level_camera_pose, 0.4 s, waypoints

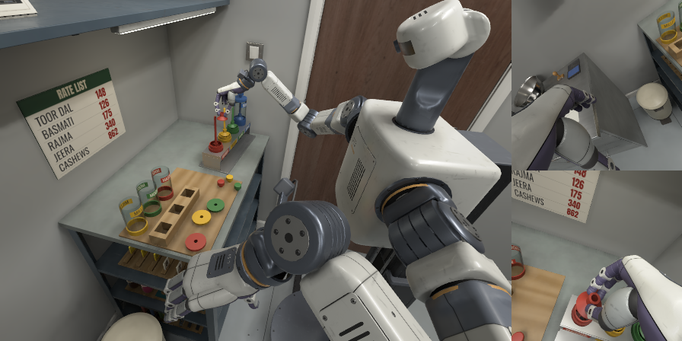R -105 454 967, -17 95 -26, -91 -5 41, 11, tips 15 33 124, 24 59 125, 6 59 125, -10 42 56, -22 41 52. L -34 404 192, 0 100 0, 100 0 -8, 96, tips 15 12 123, 21 -106 124, 4 -106 125, -13 -107 122, -28 -104 102. Base. Camera 1589, 4 61 79, 100 -7 0
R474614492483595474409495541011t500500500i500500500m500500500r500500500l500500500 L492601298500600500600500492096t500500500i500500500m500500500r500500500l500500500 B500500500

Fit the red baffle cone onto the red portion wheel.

R465611499486596478406495535000t501510497i499494498m500496498
